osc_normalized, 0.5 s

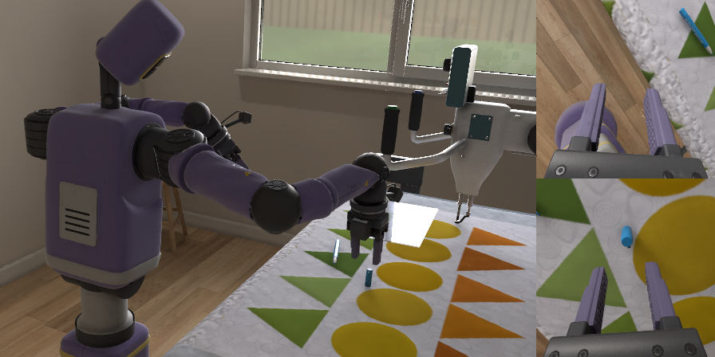R 181 -494 989, 13 -2 -99, -18 -98 0, 34. L 329 -153 1059, 33 -55 -77, -62 -74 27, 34. Camera -827 -713 1437, 88 38 -29, 41 -91 5

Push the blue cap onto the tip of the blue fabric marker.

[0.101, -0.036, -0.214, 0.000, 0.000, 0.000, 0.00, 0.000, 0.000, 0.000, 0.000, 0.000, 0.000, 0.00]
